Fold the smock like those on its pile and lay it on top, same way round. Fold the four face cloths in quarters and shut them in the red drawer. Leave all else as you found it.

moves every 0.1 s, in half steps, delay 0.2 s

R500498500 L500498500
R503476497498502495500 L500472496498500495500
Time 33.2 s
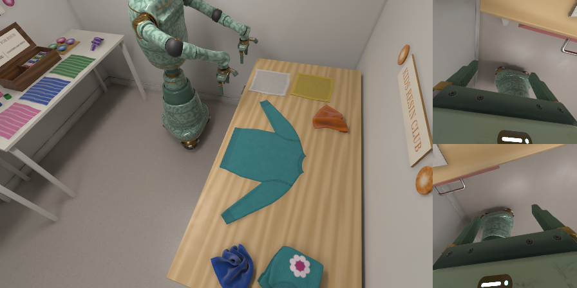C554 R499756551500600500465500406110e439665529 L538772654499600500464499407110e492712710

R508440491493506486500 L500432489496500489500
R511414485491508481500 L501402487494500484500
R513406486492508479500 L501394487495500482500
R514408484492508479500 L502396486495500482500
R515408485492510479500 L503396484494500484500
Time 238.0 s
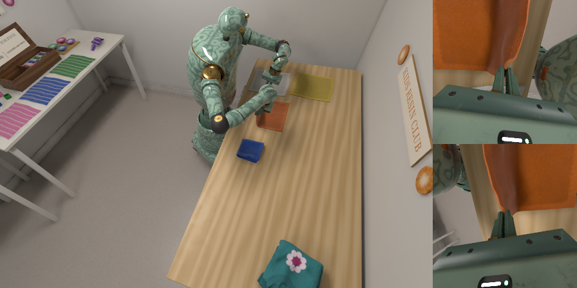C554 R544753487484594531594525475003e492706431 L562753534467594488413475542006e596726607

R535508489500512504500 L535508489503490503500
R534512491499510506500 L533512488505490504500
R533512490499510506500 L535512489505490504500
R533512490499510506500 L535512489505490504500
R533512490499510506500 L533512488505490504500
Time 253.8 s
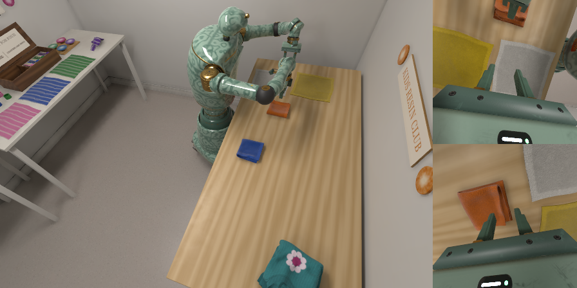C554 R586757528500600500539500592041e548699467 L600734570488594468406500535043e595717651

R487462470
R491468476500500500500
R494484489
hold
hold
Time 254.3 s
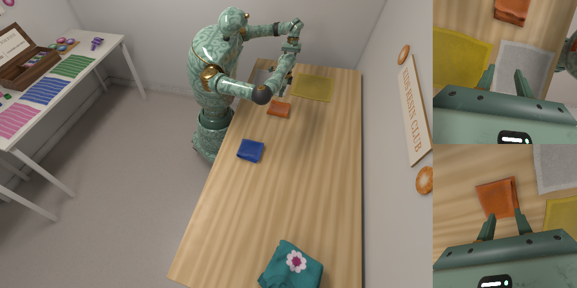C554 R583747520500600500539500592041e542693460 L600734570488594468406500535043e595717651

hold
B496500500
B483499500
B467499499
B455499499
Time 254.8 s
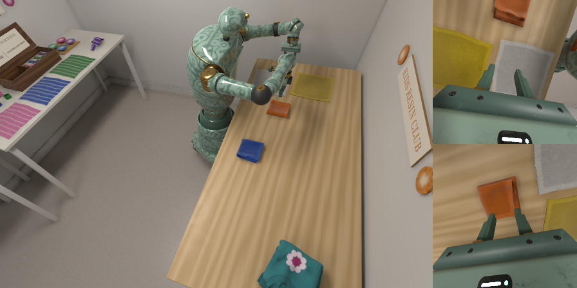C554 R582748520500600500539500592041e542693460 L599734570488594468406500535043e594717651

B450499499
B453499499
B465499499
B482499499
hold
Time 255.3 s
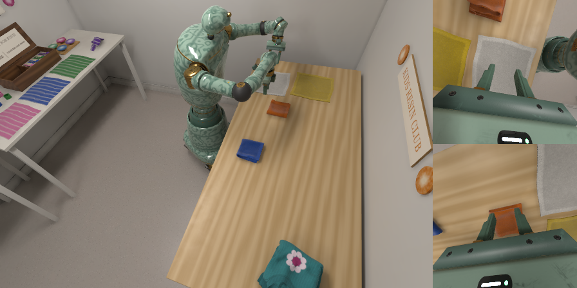C554 R559747528500600500539500592041e521693467 L576733578488594468406500535043e574717658

hold
hold
hold
hold
hold
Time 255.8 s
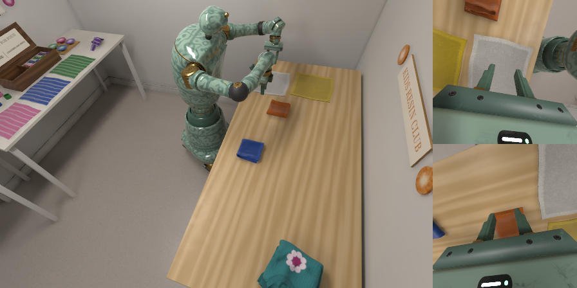C554 R557747528500600500539500592041e516693468 L574734578488594468406500535043e569717659

R495502522500510500500 L498510525506512496500
R490502544500522500500 L494518550512524492500
R489502554500528500500 L492524562515528491500
R489504554500528500500 L492524562515528491500
R488504552500526500500 L493524560515528491500
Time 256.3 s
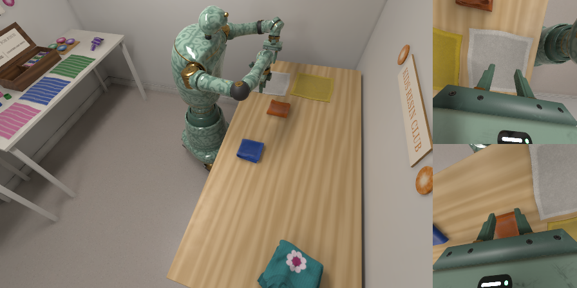C554 R556748534500600500548500587041e518694471 L574736585488596474411501546043e568717662

R488504552500526500500 L493524560515528491500
R488504552500526500500 L493524560515528491500
R488506552500526500500 L492524558515530491500e478492536
R484512552500528500500 L486528553512530492500
R479518552503530499500 L479534548508532492500
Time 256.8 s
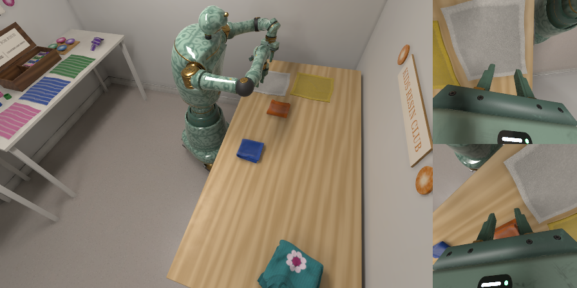C554 R553749548500600499569500573041e524696480 L572743601492599489426501567043e563716672

R478522551501530498500 L474538543505532493500
R476522551500530500500 L473538541505532493500
R475524552500530500500 L474538543506532492500
R478522549500528500500 L476534540506530492500
R486512531500518500500 L484520526504518495500
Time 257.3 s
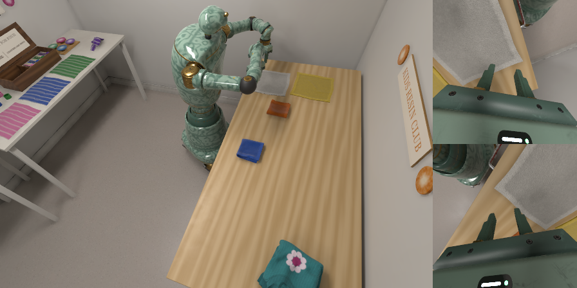C554 R548754562500600500586500551041e529702491 L567753613497600497449501586043e555719682

hold
R498500499 L498500499
hold
hold
hold
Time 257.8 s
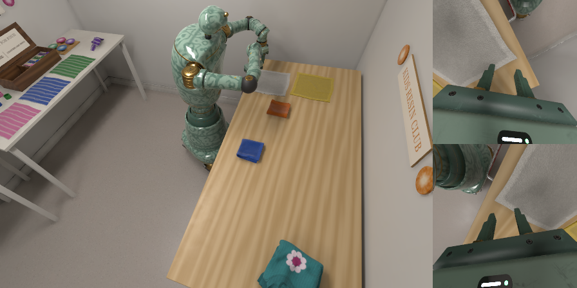C554 R546757567500600500591500542041e531705497 L564757618500600500459500591043e549720687

R490516502503500499500 L491516505498500499500
R481532505504498495500 L482532512495500498500
R477540507503496493500 L478538516495498498500
R477540507502498495500 L479538517495498498500e460504531
R485540504502500496500 L487540510
R496540500 L496540505
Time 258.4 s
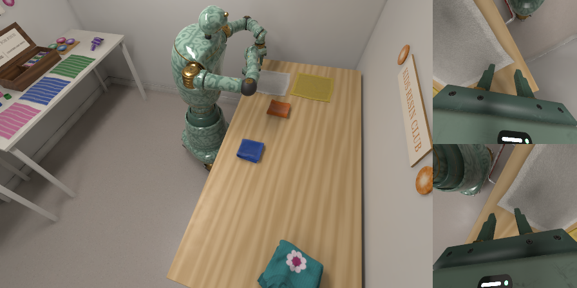C554 R542762568503600502590497543041e530710496 L562762620501600497458503591043e544721691

R501540498 L500538500
R500538500 L498536499
R498522499 L498524499
hold
hold
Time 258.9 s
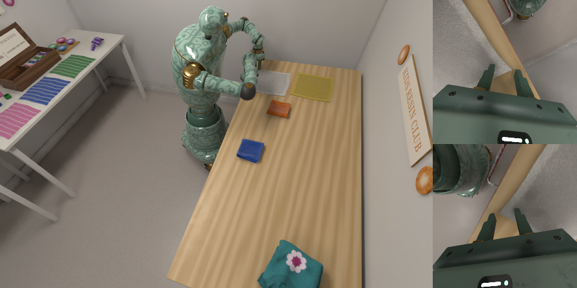C554 R541773569504600502590495543041e529717495 L560773621502600496457505590043e540724693

R499500502
hold
L500500500
R498502499 L500502500
R498504499 L498504499
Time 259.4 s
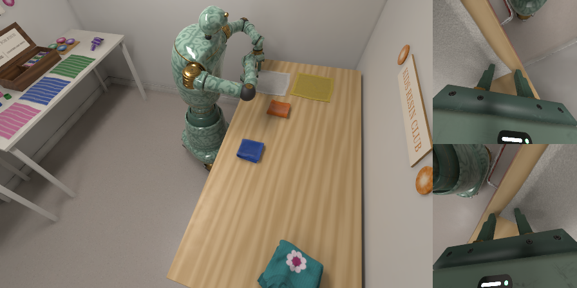C554 R541774569505600502590495543041e529718495 L560774621502600496457505590043e539725693

R500504500 L497504501
R500504500
L500502500
R498504499 L500504500
R500504500 L500504500
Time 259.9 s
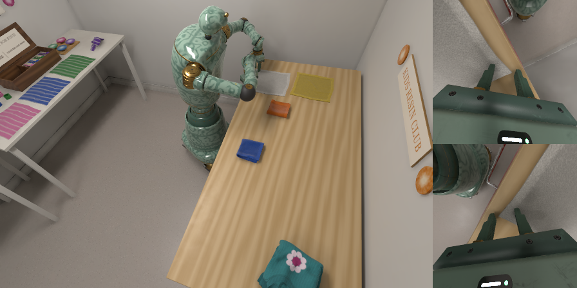C554 R541776569504600502590495543041e529719495 L560775621502600496457505590043e539725693

R500504500 L500504500
R500504500
R498504499
R500504500500500500496 L498502499500500500494
hold
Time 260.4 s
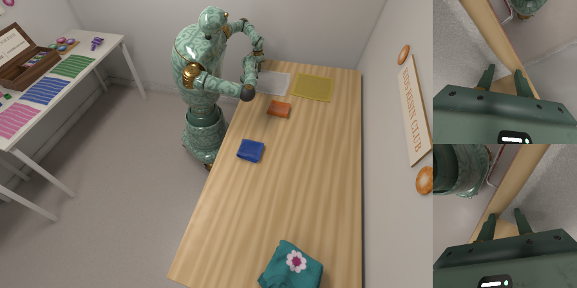C554 R541777569505600502590495543041e529719495 L560776621502600496457505590043e539726693

R502504501499500502495 L502502496500500500489
R504504502 L502502496
R504504502500500500494 L502502496500500500494
R505504502 L502504496
R504504502499500502495 L502504496502500501494
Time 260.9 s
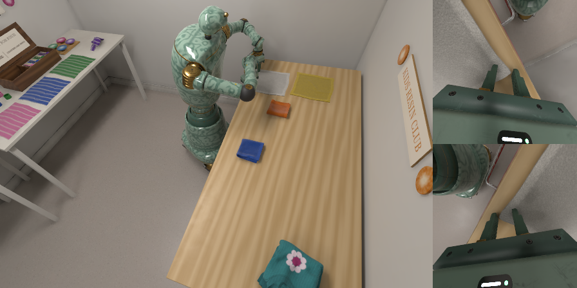C554 R541777569505600503590495543026e529719496 L560776620502600495457505590026e539726693

R505504502 L502502495
R504504502500500500494 L503504497500498500495
R505504502 L503504497
R504504500499500502493 L503502497500500500493
R506504501499500502493 L504504495502500501493
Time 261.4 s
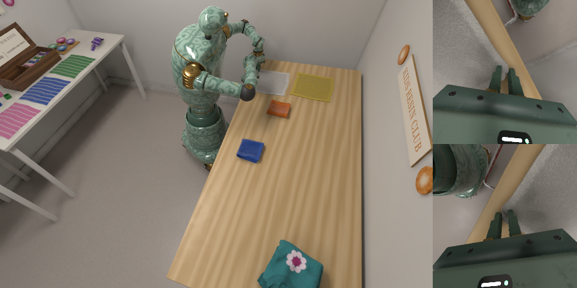C554 R543776570505600503590494543015e529719496 L561776619502600495457505590015e540728691

R506504501497500501495 L504504495502500501495
R505504502 L505504493
R505504502500500500500 L503504493
L502504496
hold
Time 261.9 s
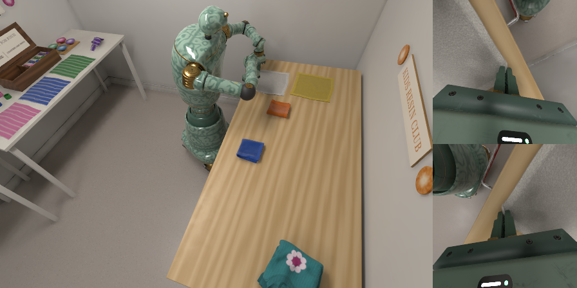C554 R544776570504600502590495543003e530719498 L562776618502600495457505590002e541729690

R502504501
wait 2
R505488498499508506500 L503488497502496505500
R508470497501514512500 L508472497505490509500
R508460497503516514500 L511462496508488512500
R506460496503518514500 L508462497508486512500
R511464496505520513500 L511466496503484512500
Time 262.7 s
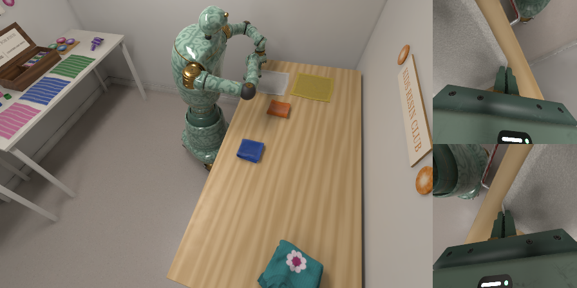C554 R545774570500600503592498539003e530718498 L563773617499600497454502589002e544729688

R518468495507520510500 L516470494501480513500
R518470493508520508500 L518470493499478513500
R518472493508522508500 L518470493500478511500
R518472493509522508500 L518470493500478511500
R519472491509522508500 L521472492500478511500
